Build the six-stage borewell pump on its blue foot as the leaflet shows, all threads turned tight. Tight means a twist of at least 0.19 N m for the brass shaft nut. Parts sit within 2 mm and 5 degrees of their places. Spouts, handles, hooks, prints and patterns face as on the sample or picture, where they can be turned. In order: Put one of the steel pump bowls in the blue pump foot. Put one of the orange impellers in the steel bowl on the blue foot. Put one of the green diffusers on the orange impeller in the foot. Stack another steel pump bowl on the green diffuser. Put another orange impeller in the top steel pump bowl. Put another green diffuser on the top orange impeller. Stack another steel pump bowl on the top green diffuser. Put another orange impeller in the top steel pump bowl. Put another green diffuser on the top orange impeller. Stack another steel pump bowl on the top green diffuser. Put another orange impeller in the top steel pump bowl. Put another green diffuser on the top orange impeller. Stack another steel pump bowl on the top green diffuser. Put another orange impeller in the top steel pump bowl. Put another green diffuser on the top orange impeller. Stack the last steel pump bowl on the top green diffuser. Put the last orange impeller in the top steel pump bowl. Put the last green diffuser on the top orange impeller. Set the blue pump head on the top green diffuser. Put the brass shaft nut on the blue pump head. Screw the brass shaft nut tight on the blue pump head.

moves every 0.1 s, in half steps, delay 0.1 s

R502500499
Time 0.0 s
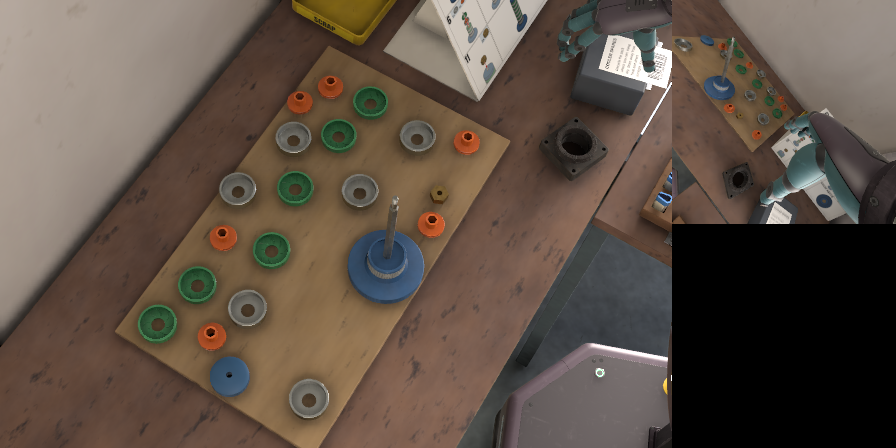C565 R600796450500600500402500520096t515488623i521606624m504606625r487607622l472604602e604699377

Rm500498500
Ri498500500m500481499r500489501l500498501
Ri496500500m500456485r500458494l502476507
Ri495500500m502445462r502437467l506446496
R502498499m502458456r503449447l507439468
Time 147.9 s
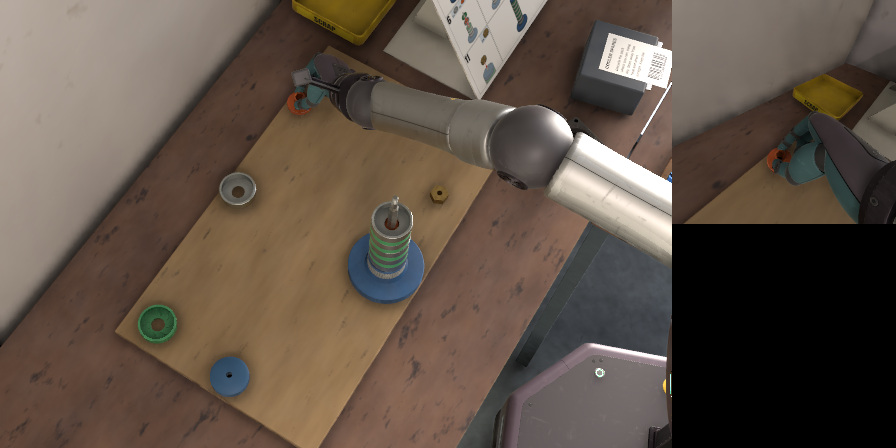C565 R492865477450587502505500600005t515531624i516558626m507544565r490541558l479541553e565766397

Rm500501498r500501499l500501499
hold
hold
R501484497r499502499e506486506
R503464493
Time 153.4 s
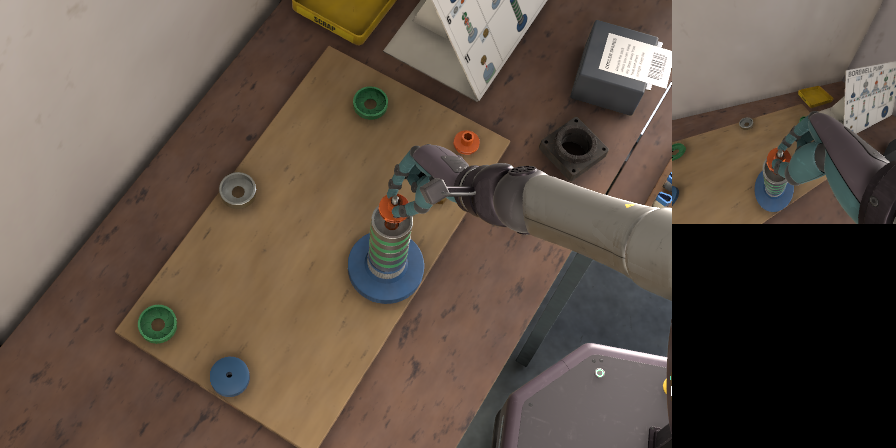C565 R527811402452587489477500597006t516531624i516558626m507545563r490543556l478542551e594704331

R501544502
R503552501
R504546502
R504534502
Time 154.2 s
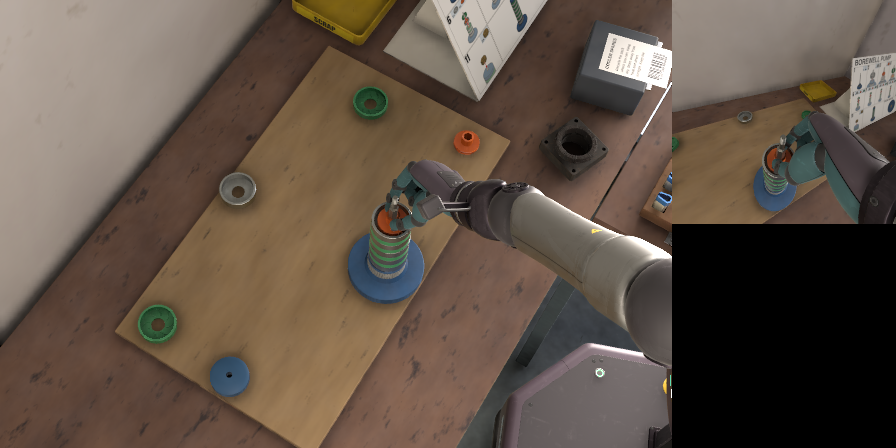C565 R527822402451587489477500597006t516531624i516558626m507545563r490543556l478542551e583714327

hold
R503500501
hold
hold
R503502501t501506498i500495498
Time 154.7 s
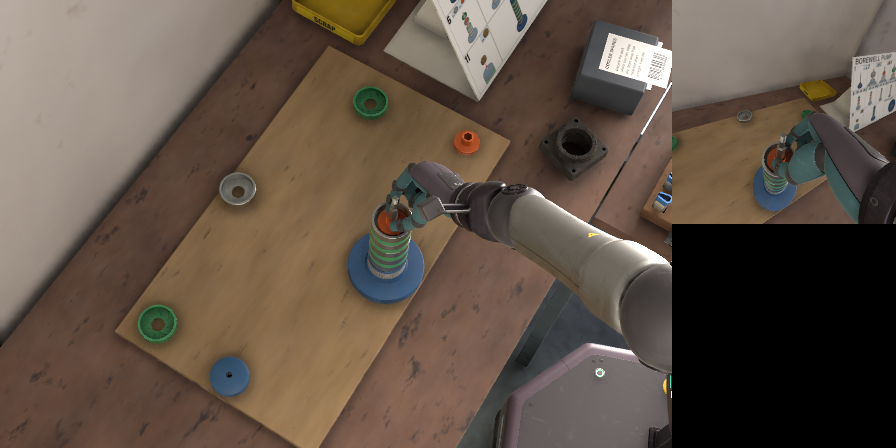C565 R527823402451587489477500597006t516531624i516558626m507545563r490543556l478542551e583715326

Rt499500500i500499500
R503500501t500498500i500502500
R503496501t500496500i500504500
R501490502t500489500i500513499m500500502r500499502l500499501
R504482502t499478500i499525499m500501504r501496503l501498505
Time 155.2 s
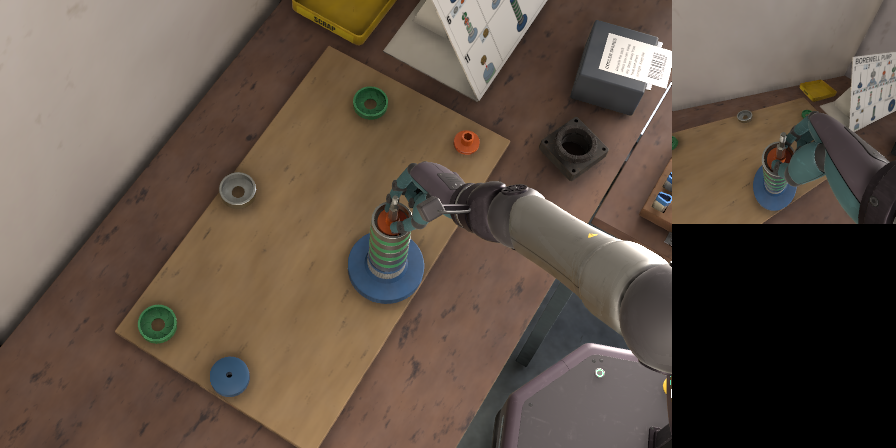C565 R527823402452587489477500597009t516529624i516561626m507545563r490543556l478542551e583715326

R514476507t499475500i499528500m500499506r500499505l500499503
R525474510t499482500m499500506r500499503l501499505
R525462512500498500500m499499505r500501505l501499504
R513450513500496500500t500498500i500502500m500499505
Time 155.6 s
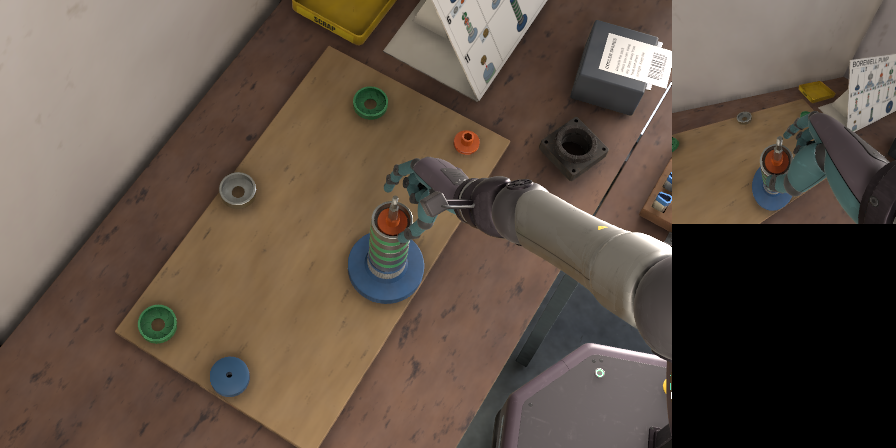C565 R528820403451587489477500597048t515504625i515590626m507545569r490541560l478540555e586712328

R475440509499492498500r500501503l500499502
R435438502499488498500r500500502l500500502
R397452493499486498500m500500501l500500501
R379472487502486499500
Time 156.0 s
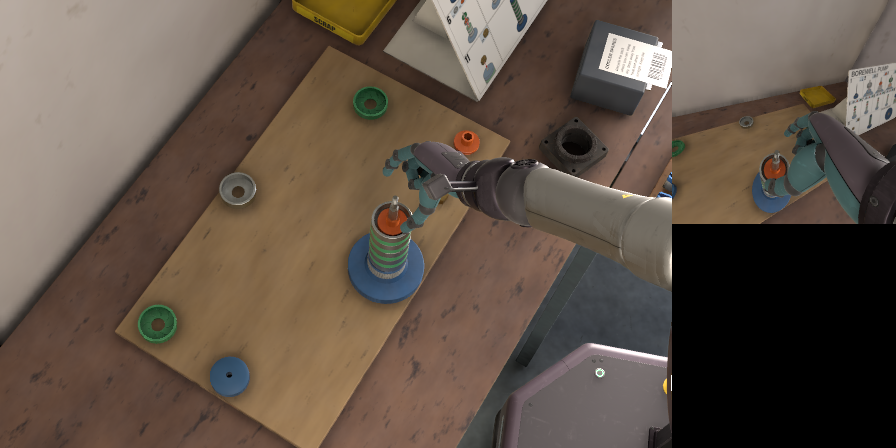C565 R526811404453587486473500596050t515502624i515592626m507543574r490541564l479539559e594703336

R370502478500486500500r500499501
R371526472501486502500
R375546470499486503500
R380556467499488503500
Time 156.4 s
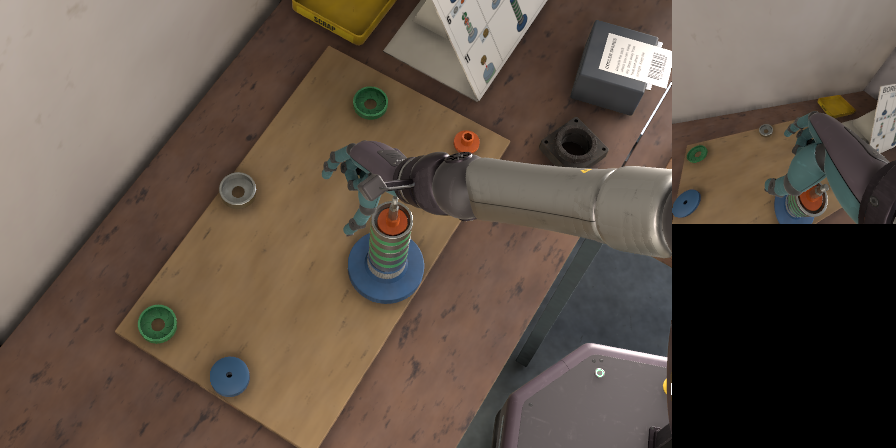C565 R504810401455587483465500594050t515502624i515592626m506544574r490540566l479539560e589704345

R383564464499488503500
R386570462498488501500
R389576463498488501500
R392576463499490503500
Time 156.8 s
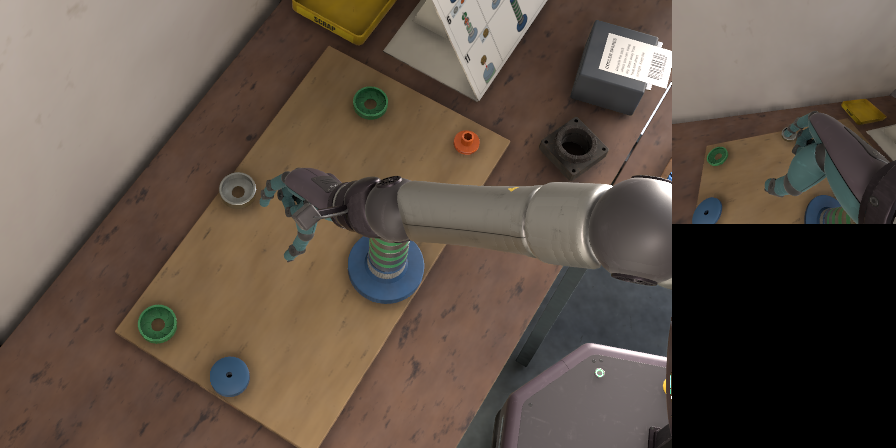C565 R484820395455587479458500591050t515502624i515592626m506544574r490540566l479539560e576716348

R393578461499488503500
R393578461501488502500e437600532
R393580461501488502500e442606543
R394580462499490503500e448614549
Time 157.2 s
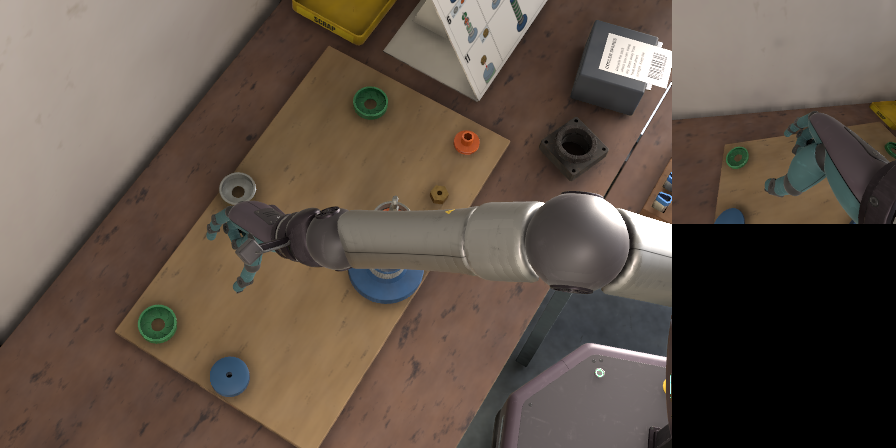C565 R465833388457587476452500588050t515502624i515592626m506544574r490540566l479539560e564731352

R398582462499490503500e451628549
R404584463498490501500e459640546
R421584471500490500500e470640534
R441580479e479634526
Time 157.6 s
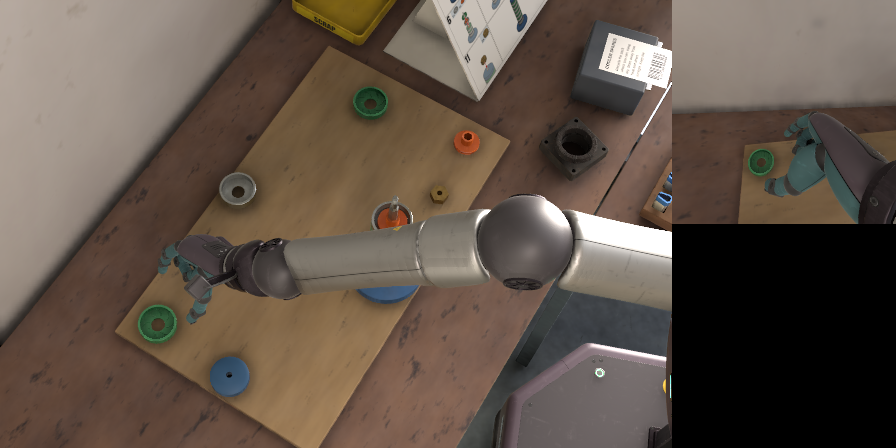C565 R447848381458587473447500585050t515502624i515592626m506544574r490540566l479539560e556751360

R466564489501496502500
R484546494
R496524498
hold
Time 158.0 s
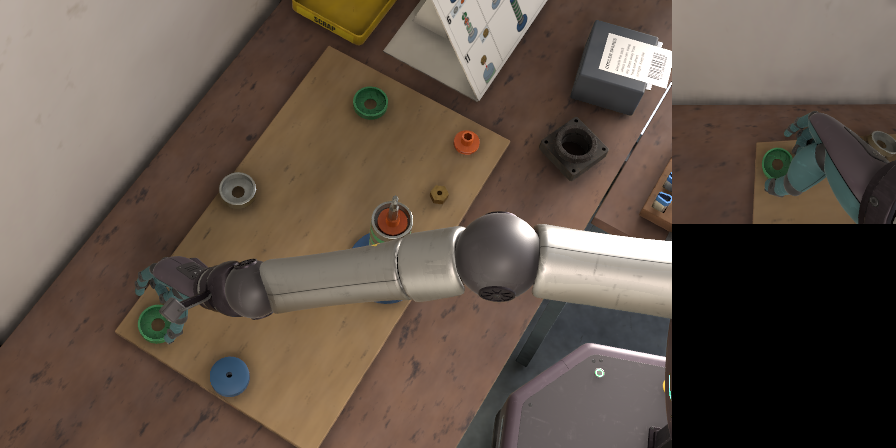C565 R439859378459587472444500583050t515502624i515592626m506544574r490540566l479539560e553769363

hold
hold
R504516499t500504500i500496500
R506530498
